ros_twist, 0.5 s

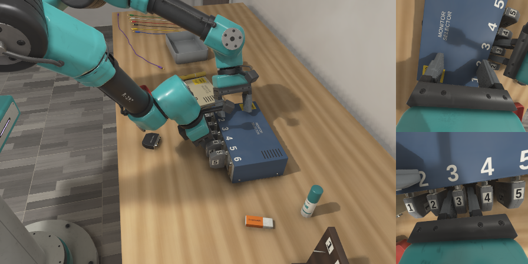R 749 -8 34, 48 4 -88, 9 -100 1, 23. L 828 51 92, 9 -49 -87, -98 -17 0, 70. Camera 645 -585 611, 9 73 -68, 99 -12 1

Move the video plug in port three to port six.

right_twist: {linear: {x: 0.006, y: 0.000, z: -0.010}, angular: {x: 0.00, y: 0.00, z: 0.00}}
right_gripper: {position: 0.023}
left_twist: {linear: {x: 0.000, y: 0.001, z: -0.014}, angular: {x: -0.01, y: 0.01, z: 0.00}}
left_gripper: {position: 0.070}
